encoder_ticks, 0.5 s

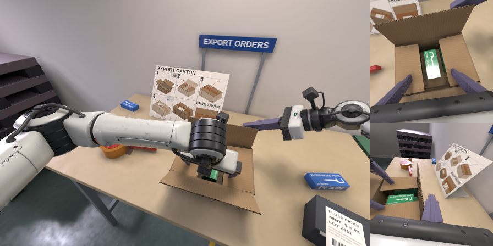R joints 74 63 -78 92 -58 42 -49, 590 -195 1028, 44 72 -54, 86 -52 1, 0. L joints 84 11 -88 107 -121 88 80, 451 -53 961, 42 -12 -90, -28 -96 0, 128. Torso joints 390. Base. Head 4 38. Camera 156 6 1372, 79 5 -61, 7 -100 0
2895,2761,1165,3095,1387,2528,1494,0,3005,2169,1042,3271,670,3048,2960,128,390,0,0,2048,2093,2479

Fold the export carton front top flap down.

2849,2850,1148,3273,1347,2471,1524,0,3003,2172,1041,3270,668,3043,2958,128,390,0,0,2048,2092,2478
